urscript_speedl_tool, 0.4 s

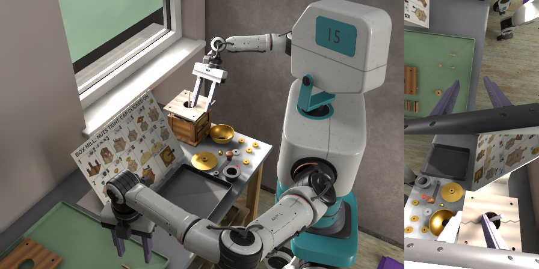R -4 1064 1418, -26 87 -43, -85 0 53, 52. L -175 988 673, 0 100 0, 96 0 -27, 64. Base. Camera 1215, 0 65 76, 100 0 0

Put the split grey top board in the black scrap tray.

speedl(in_tool([0.091, -0.002, -0.153, 0.00, 0.00, 0.00]), a=5) # right
rq_move(172) # right
speedl(in_tool([0.000, 0.000, 0.000, 0.00, 0.00, 0.00]), a=5) # left
rq_move(128) # left
set_base([0.000, 0.000, 0.000])
